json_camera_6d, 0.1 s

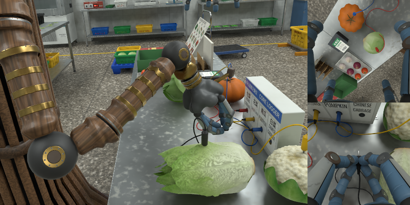R 220 75 882, 56 74 39, -51 67 -54, 12, tips 0 -14 176, 13 0 175, 2 18 177, -18 -3 177. L 259 -432 1216, 5 91 41, -5 41 -91, 195, tips 0 110 179, 110 0 179, 0 -110 179, -110 0 179. Camera 571, -5 -91 -41
{"right": {"position": [0.220, 0.075, 0.882], "rotation": [0.652, -0.101, -0.751, -0.514, 0.670, -0.536], "gripper": 0.012, "thumb": [0.000, -0.014, 0.176], "index": [0.013, 0.000, 0.175], "middle": [0.002, 0.018, 0.177], "ring": [-0.018, -0.003, 0.177]}, "left": {"position": [0.259, -0.432, 1.216], "rotation": [0.997, -0.026, -0.067, -0.051, 0.409, -0.911], "gripper": 0.195, "thumb": [0.000, 0.110, 0.179], "index": [0.110, 0.000, 0.179], "middle": [0.000, -0.110, 0.179], "ring": [-0.110, 0.000, 0.179]}}

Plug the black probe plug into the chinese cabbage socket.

{"right": {"position": [0.265, 0.091, 0.891], "rotation": [0.596, -0.091, -0.798, -0.563, 0.661, -0.496], "gripper": 0.009, "thumb": [0.000, -0.014, 0.177], "index": [0.014, 0.000, 0.175], "middle": [0.000, 0.015, 0.175], "ring": [-0.015, 0.000, 0.175]}, "left": {"position": [0.259, -0.432, 1.216], "rotation": [0.997, -0.025, -0.067, -0.051, 0.408, -0.912], "gripper": 0.195, "thumb": [0.000, 0.110, 0.179], "index": [0.110, 0.000, 0.179], "middle": [0.000, -0.110, 0.179], "ring": [-0.110, 0.000, 0.179]}}
